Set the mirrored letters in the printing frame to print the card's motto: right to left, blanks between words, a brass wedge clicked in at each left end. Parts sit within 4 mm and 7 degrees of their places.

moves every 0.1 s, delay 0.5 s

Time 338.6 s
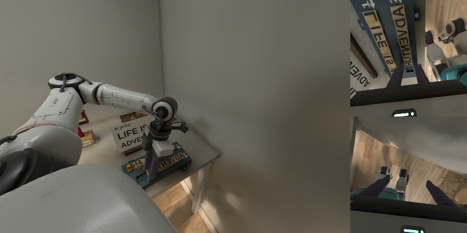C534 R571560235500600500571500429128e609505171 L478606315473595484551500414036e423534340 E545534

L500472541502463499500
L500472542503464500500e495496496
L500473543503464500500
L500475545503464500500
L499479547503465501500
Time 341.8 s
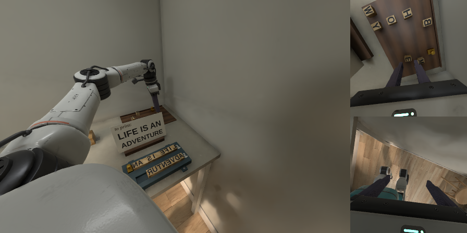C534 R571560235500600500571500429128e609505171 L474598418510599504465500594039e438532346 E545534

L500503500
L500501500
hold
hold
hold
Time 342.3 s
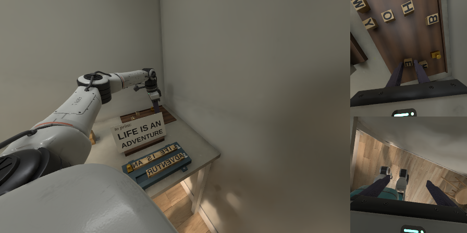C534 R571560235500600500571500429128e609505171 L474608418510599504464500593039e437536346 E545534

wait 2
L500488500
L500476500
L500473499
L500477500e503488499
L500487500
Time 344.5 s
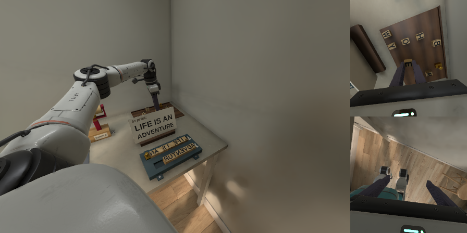C534 R571560235500600500571500429128e610505173 L474597418510599504464500593027e440531347 E545534

hold
hold
L501491494500508500500
L503480487499518500500
L504470481498526500500
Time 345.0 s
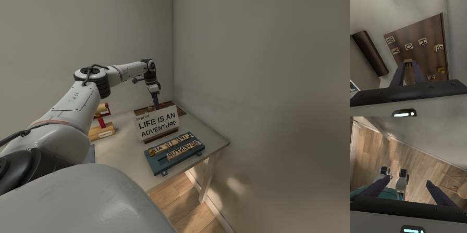C534 R571560235500600500571500429128e608505171 L474597417510599504464500593027e438531345 E545534

L506464475498531500500
L506462472498534500500
L505463470498535500500
L506466467498535501500
L507470465498535501500
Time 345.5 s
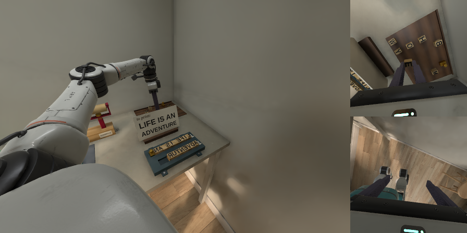C534 R571560235500600500571500429128e609505171 L474593415510599502477500597027e436530345 E545534

L508477461498535501500
L508485457498535501500e490495495
L508496455498534502500
L509506455498534502500
L509515457498535501500
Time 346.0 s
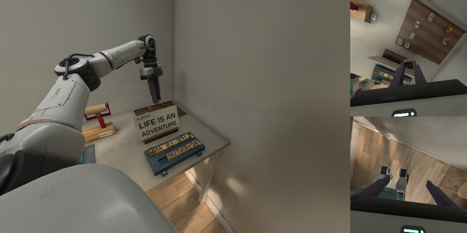C534 R571560235500600500571500429128e609505171 L478571397508599493547503588027e432524342 E545534

L508520458498535501500
L507523459498534502500
L508525461498534502500
L508527463498535501500e498504500
L507528463499535501500e499502500
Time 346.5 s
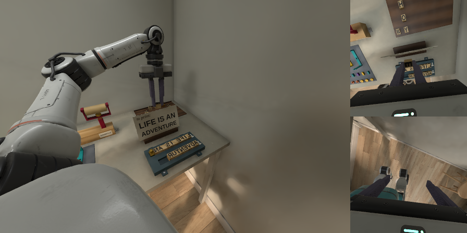C534 R571560235500600500571500429128e609505171 L482567376499599489589506546027e426524340 E545534

L507528464500534501500
L508528465500534501500
L508527465500534501500
L508526467500532501500
L506524476500525500500
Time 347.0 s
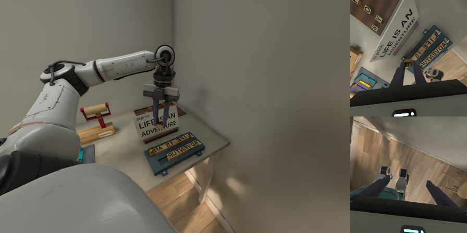C534 R571560235500600500571500429128e609505171 L486580354489599492597510479027e423528339 E545534

L504519486499516500500
L502511494499507500500
L500504498
hold
hold
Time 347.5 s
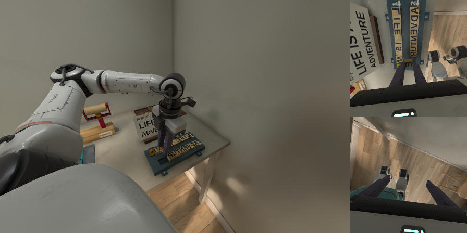C534 R571560235500600500571500429128e609505171 L490595334483599503564513424027e427529342 E545534

hold
L499509501
L499516502500501500500e499501500
L500513499
L502506497500500499500
L501505498495500496500
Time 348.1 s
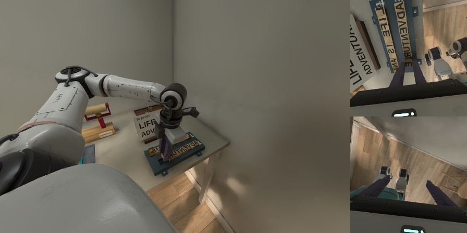C534 R571560235500600500571500429128e609505171 L491600330484599504552512415027e429530342 E545534

L500506500489500493500
L502505501491500495500
L504502503
hold
hold
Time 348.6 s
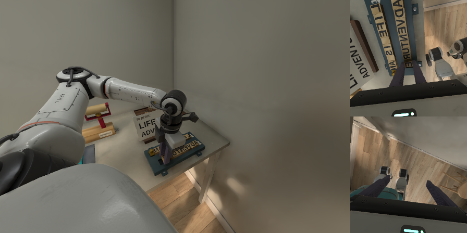C534 R571560235500600500571500429128e609505171 L491605330484599505551512415027e429531343 E545534

hold
L500500500500500500510
L500500500500500500509
hold
hold
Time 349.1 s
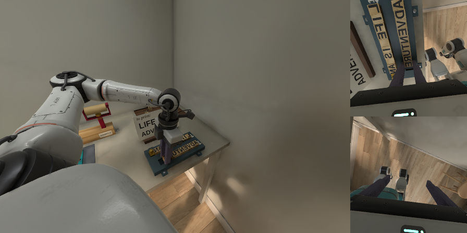C534 R571560235500600500571500429128e609505171 L492607331490599494552500414027e424533341 E545534

hold
hold
L500493500
L500480500
L497468509501494499500
L492461524502485497500
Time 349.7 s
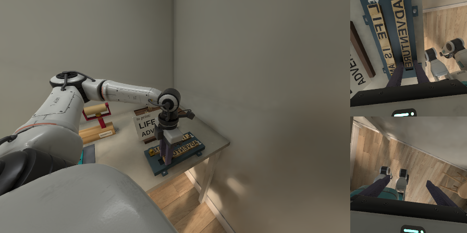C534 R571560235500600500571500429128e609505171 L492607331490599494552500414036e424533341 E545534

L487460536503480496497
L485462541504479496500
L484464544505479497500
L484466546505479497500
L483470548505479498500
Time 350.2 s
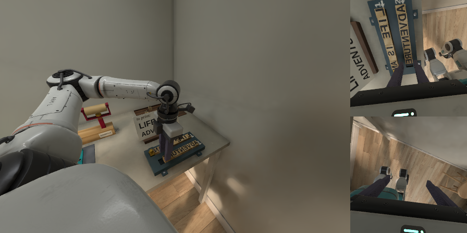C534 R571560235500600500571500429128e608505171 L492599333491599495555500416036e422532340 E545534

L481475550506479498500
L480482552506479498500e500494499
L479490555506478499500
L479500556507478500500
L479510556507479500500
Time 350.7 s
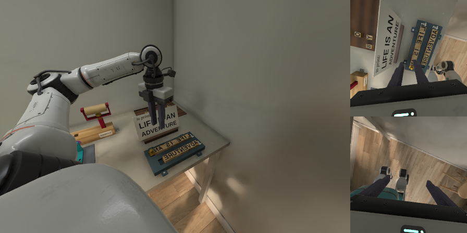C534 R571560235500600500571500429128e609505171 L484578356501600500583499444033e414533335 E545534

L479517555507479500500
L479524553507479501500
L479529551507479501500
L480531549507479502500
L481532547507479502500e518499509
